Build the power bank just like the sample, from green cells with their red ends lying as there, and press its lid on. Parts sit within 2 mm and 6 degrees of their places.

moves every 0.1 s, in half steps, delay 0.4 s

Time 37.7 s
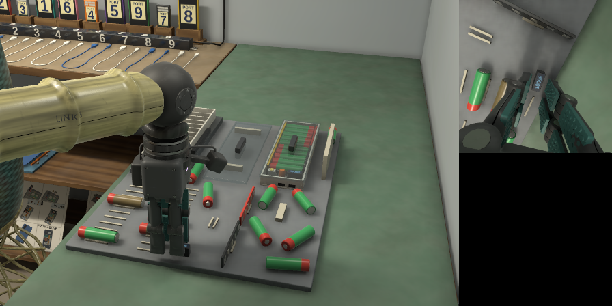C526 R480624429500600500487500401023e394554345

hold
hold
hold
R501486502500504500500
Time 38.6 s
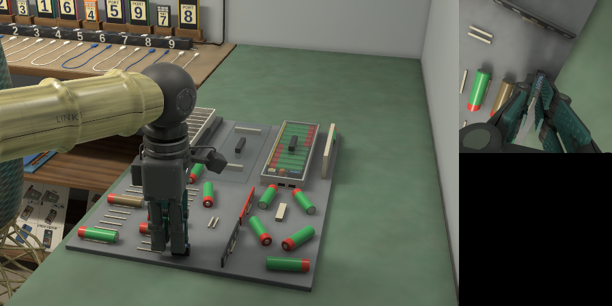C526 R480622429500600500485500401011e394553346

R499484570496572499500e543450547
R499494561496576501500e538454546
R500498551496576501500e533458544
R502500544499576503500e528462541
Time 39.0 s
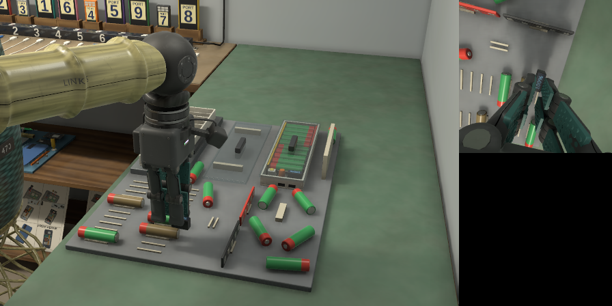C526 R480613439500600497457498410011e401544353

R501500542497578503500e524460541
R501498542497578503500e521464539
R500500540497576503500e518468536
R500500538499576504500e516468535
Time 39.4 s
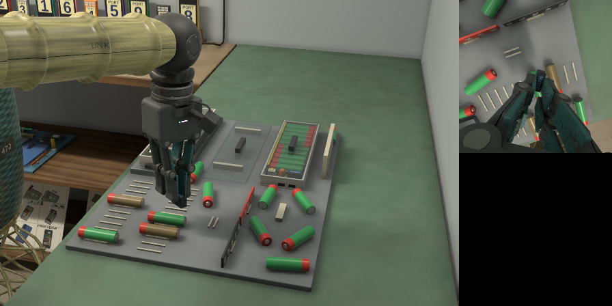C526 R480612452497600495415495448011e409534363

R499500536499576504500e510468532
R501498535499576504500e508470531
R502498537501578504500e505470530
R500500538501578504500e503470528
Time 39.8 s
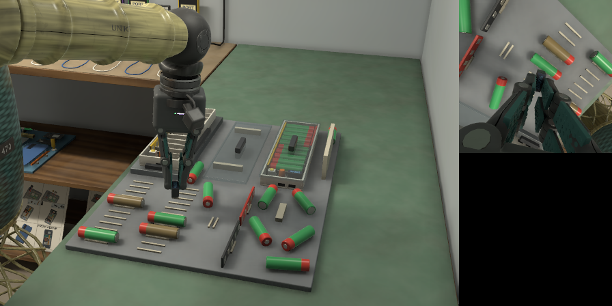C526 R480612461492600496400492504011e413526372

R498500539501576504500e499468530
R498498540503576503500e497468530
R500498544503576503500e496464533
R500498551504576505500e496462539
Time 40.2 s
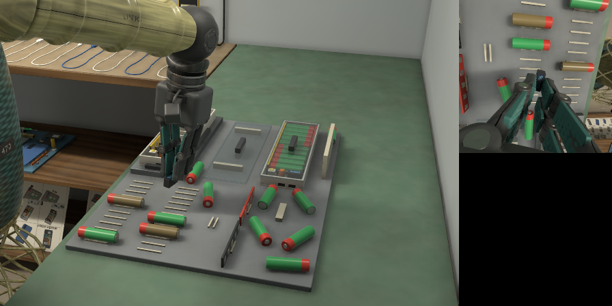C526 R480612469488599502420489559011e415519379

R497500562505576503500e495456550
R498500570505574503500e496452558
R496504571504560501500e503456562
R496510566504544501500e509466560
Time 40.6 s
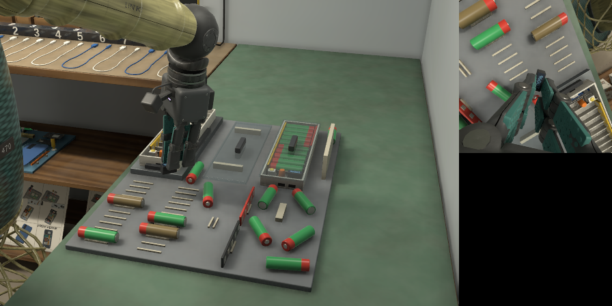C526 R480612480489599512472485595011e414511387

R498518547503528501500e510480545
R500522525502516499500e511494528
R499514511502508499500
R499504503
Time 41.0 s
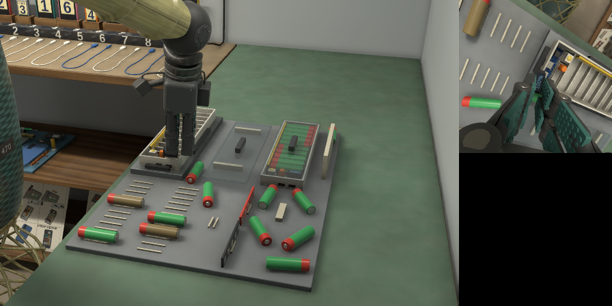C526 R479613495495598518518483597011e415502401

hold
hold
R502502499
R502506499501498502500
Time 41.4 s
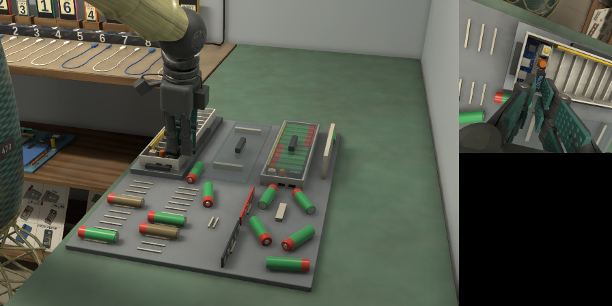C526 R479616498497598520525482595011e416501405

R502506499
R501506502
R499506503
R500506500
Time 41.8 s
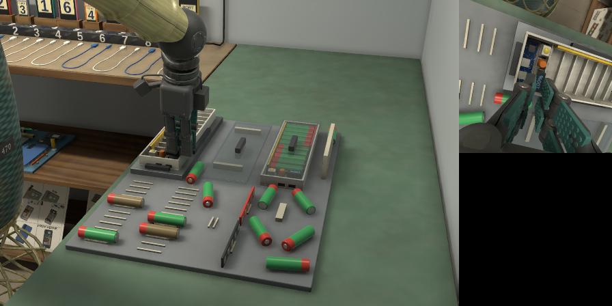C526 R479617498496598520525482595011e417501404

R501504497
R503502497497500499500
R502504499489500497500
R501506504480500496500
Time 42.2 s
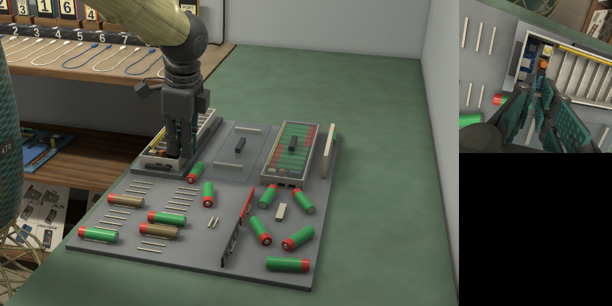C526 R480618498496598520525482595011e418502405

R499506504473500496500
R499504504475500493500e499464580
R501504502484500497500
hold
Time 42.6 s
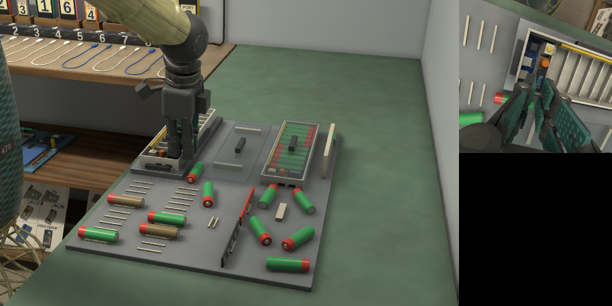C526 R480619499497599513524488596011e418498411

hold
R501502497499500498510
R501502497497500499506
hold
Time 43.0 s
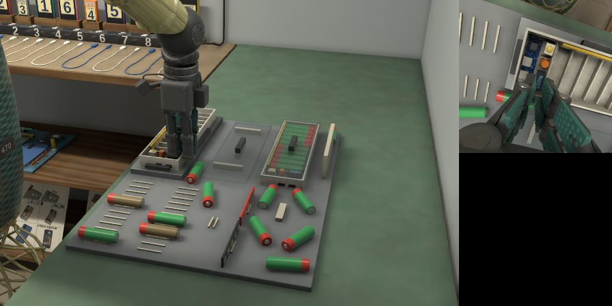C526 R480619499499600502524499597011e418494421

hold
hold
hold
hold
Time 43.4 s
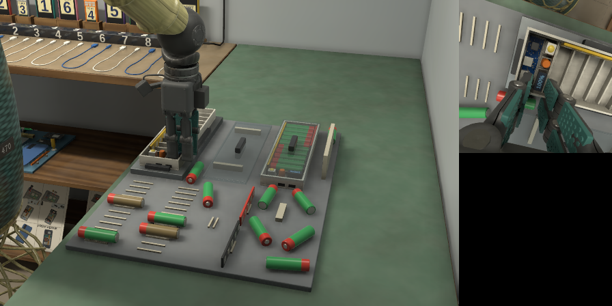C526 R480620499499600501524499597017e418494422

R498488501
R499476498500498500497
R506472479500494500500
R516476457500488500500
R523486436500478500500e491524434
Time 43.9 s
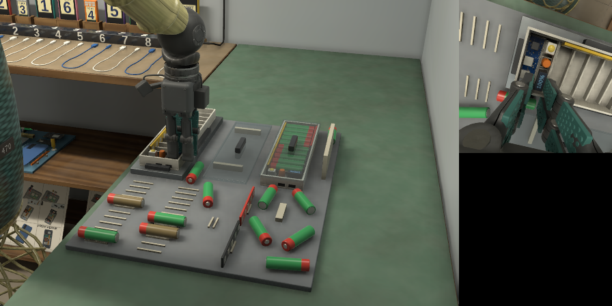C526 R480619499499600501524500597017e417493422

R528496424500468500500e497536419
R531500414500452500500e499546412
R531500414500436500500e498554410
R529500421499428498500e498556415
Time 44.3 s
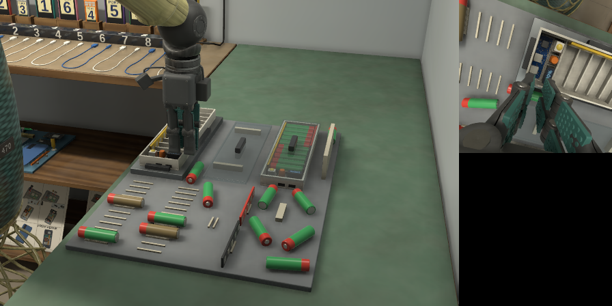C526 R482614493500600501517499598014e414495413

R525500429497428499500e497554425
R525500433497428499500e497552434
R525500435500428500500e494552437
R526500431500428500500e491552440
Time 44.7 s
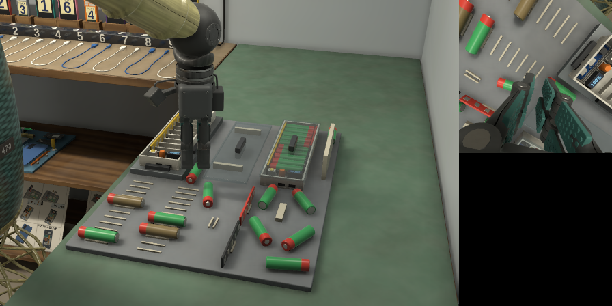C526 R489614474499600501477499597014e414506393

R526500424497430499500e487552441
R530500417499436498500
R531502414500446500500
R526510424498464501500
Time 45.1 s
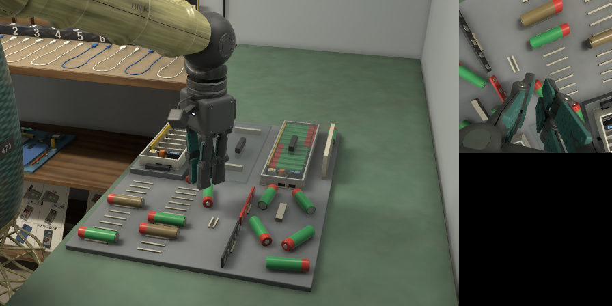C526 R494613459499600501430499571014e412518378

R521516443497478499500
R514520466499486498500e498524482
R507522483500492500500e505520488
R504514492
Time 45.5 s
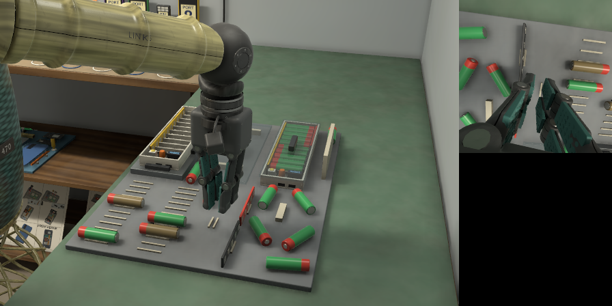C526 R501614438499600500405499532014e409528368

hold
R499498503
hold
R501502502
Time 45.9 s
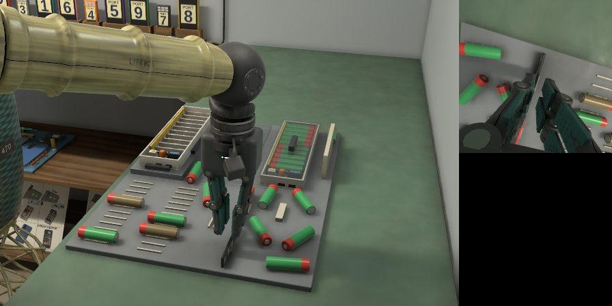C526 R503619433499600500403499525014e409532365

R499506503
R499510503
R499514503
R499516503
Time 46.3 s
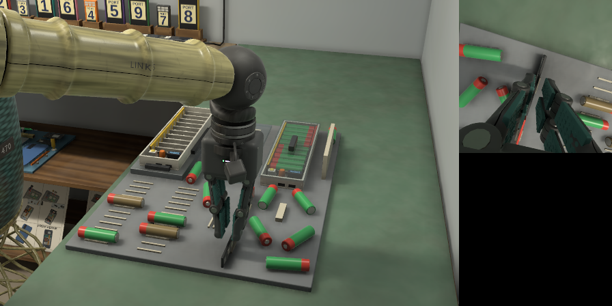C526 R503619433500600500403500525014e409531365

R500514500
R500510500
hold
hold
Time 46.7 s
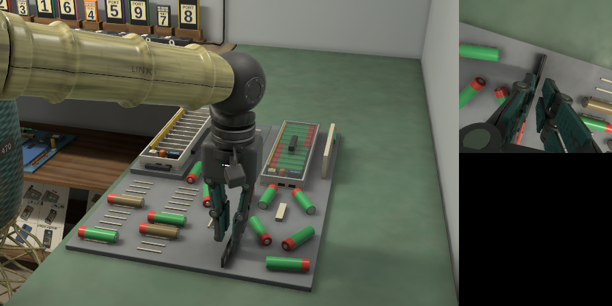C526 R503621433499600500403500525014e410532365

R501498502500500500486
hold
R500500500
hold
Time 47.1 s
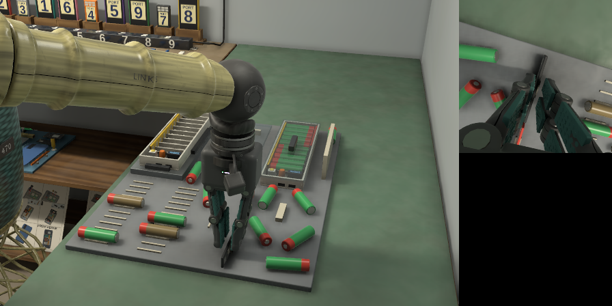C526 R503623433499600500403500525014e410533365

hold
hold
R501488502
R499472504
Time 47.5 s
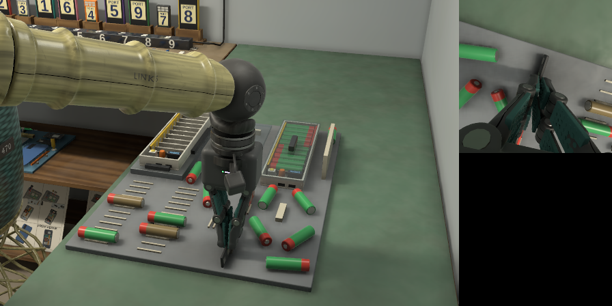C526 R503623433499600500403499525003e410533365

R497458516e493486504
R493454530e497482511
R488458552e506474523
R482464575e515470533
R476478594e524468543
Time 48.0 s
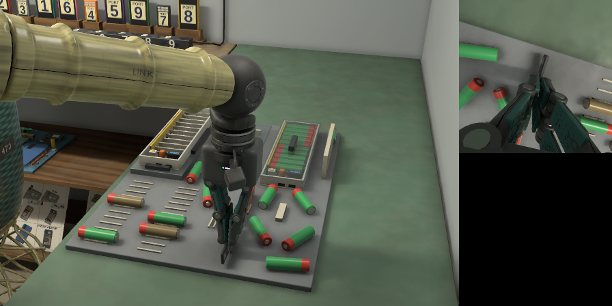C526 R503619434500600500403500525003e409531366

R471492606498500501500e533470550
R471498612e537470557
R472500614e539470563
R472500614500498500500e539472567
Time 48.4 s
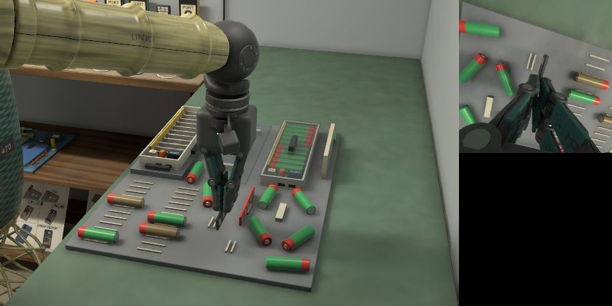C526 R499610450500600499403500525003e412524373

R471500617e541474573
R470500615498500501500e539474576
R471498612e538476578
R473500605e533480576
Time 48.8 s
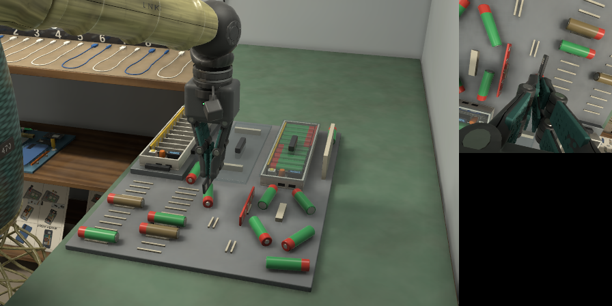C526 R494610472500600498403500525003e421517387

R477500598e529484570
R480502582e525490559
R483506564e520494548
R488514542e517500532
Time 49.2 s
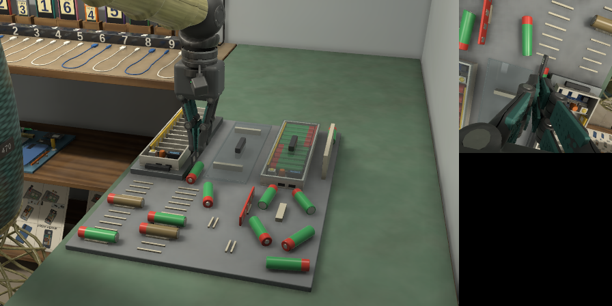C526 R486610500500600496403501524003e429511404

R493516525
R497510511
hold
hold
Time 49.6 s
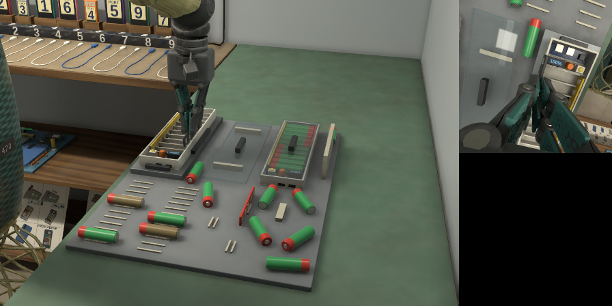C526 R483612514500600497403500525003e433510416

R500500500
hold
R500502500
R500504500
